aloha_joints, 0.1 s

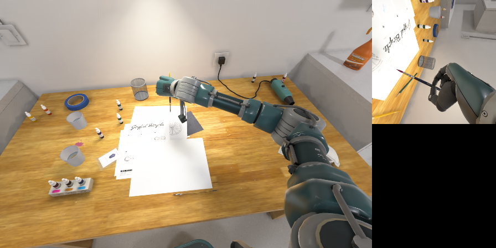R joints 61 42 -68 95 28 -42 -19, 705 -124 157, 74 -34 -58, 41 91 0, 0, tips 18 36 106, 19 53 108, 7 44 64, -10 42 58, -22 41 52. Torso joints 677. Base. Head -17 50. Camera 129 -24 614, 61 -19 -77, -29 -96 0
[1.062, 0.741, -1.192, 1.661, 0.482, -0.730, -0.330, 0.00, 0.018, 0.036, 0.106, 0.019, 0.053, 0.108, 0.007, 0.044, 0.064, -0.010, 0.042, 0.058, -0.022, 0.041, 0.052, 0.677, 0.000, 0.000, 0.000, -0.297, 0.871]

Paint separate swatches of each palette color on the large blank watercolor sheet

[1.062, 0.742, -1.192, 1.661, 0.482, -0.730, -0.330, 0.00, 0.018, 0.040, 0.104, 0.020, 0.050, 0.106, 0.007, 0.044, 0.064, -0.011, 0.043, 0.058, -0.021, 0.041, 0.052, 0.677, 0.010, 0.027, -0.005, -0.296, 0.871]
